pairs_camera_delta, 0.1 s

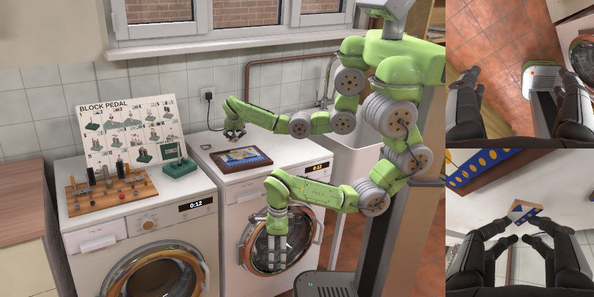R 63 -75 1745, 8 44 89, -100 3 8, 25, tips 19 -19 146, 18 22 146, -18 11 144, -18 -11 144. L 172 333 1132, 1 90 43, 5 -43 90, 126, tips 18 74 147, 18 -74 147, -18 -74 147, -18 74 147. Base. Camera 1603, -1 -90 -43

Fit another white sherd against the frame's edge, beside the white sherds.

R: position x=-33 y=+29 z=-56 rotation rx=-0.8 ry=+0.8 rz=-0.5 grip=-14 thumb thumb_x=+0 thumb_y=+2 thumb_z=+0 index index_x=+0 index_y=-2 index_z=+0 middle middle_x=+0 middle_y=+7 middle_z=+2 ring ring_x=+0 ring_y=-7 ring_z=+2 | L: position x=+0 y=+0 z=+0 rotation rx=+0.1 ry=+0.0 rz=-0.1 | base forward=+0 left=+0 turn_left=+0.0
